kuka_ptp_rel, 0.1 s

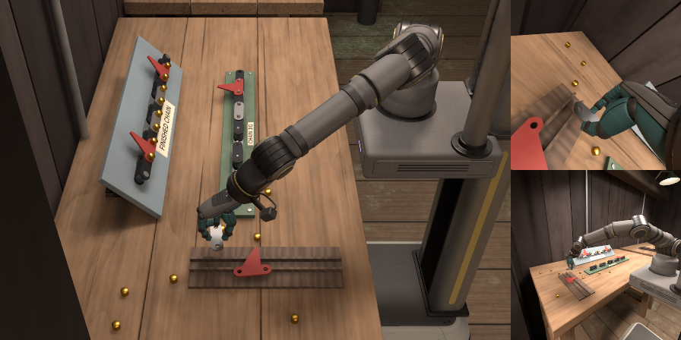R joints -75 62 -46 66 15 38 47, 497 415 67, 1 0 -100, 100 3 1, 10, tips 13 22 104, 13 53 106, 5 37 54. Torso joints 580. Base. Camera 425 1235 984, 0 -74 -67, -100 0 0

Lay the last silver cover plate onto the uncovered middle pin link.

PTP_REL {A1 -1.17, A2 -3.13, A3 -1.00, A4 6.24, A5 0.40, A6 -3.07, A7 -2.19}
GRIP(0.0)
